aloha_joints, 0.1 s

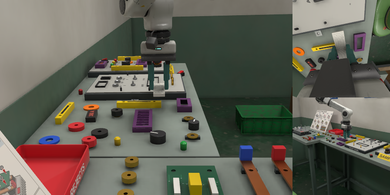R joints -45 74 122 104 -65 -65 24, 672 -62 67, -1 0 -100, -100 7 1, 31. Torso joints 566. Base. Camera 734 823 310, -3 -95 -30, -100 3 -3
[-0.777, 1.285, 2.121, 1.817, -1.126, -1.142, 0.427, 0.33, 0.566, 0.000, 0.000, 0.000]

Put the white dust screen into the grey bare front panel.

[-0.624, 1.230, 2.052, 1.761, -1.119, -1.196, 0.338, 0.30, 0.566, 0.000, 0.000, 0.000]
